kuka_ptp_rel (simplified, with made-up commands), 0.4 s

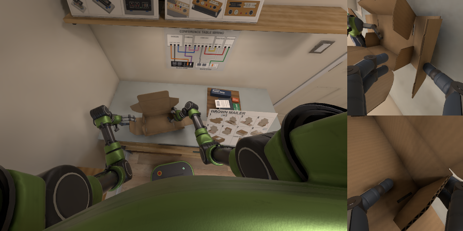R joints -1 7 74 45 -91 -1, 558 -61 26, 54 56 -63, 84 -43 34, 55, tips 0 -29 143, 12 44 146, -12 43 147. L joints 16 6 97 6 -100 -101, 504 229 114, 11 -71 -70, 0 70 -71, 59, tips 0 40 146, 12 -36 147, -12 -36 146. Torso joints 685. Base. Camera 93 -12 892, 46 -8 -88, -18 -98 0

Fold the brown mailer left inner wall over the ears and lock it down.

R: GRIP(58.4)
L: PTP_REL {A1 -9.25, A2 -1.11, A3 6.50, A4 -1.91, A5 -4.01, A6 11.32}
L: GRIP(56.6)
L: SET_thumb({thumb_x 0.0, thumb_y -1.0, thumb_z 0.1})
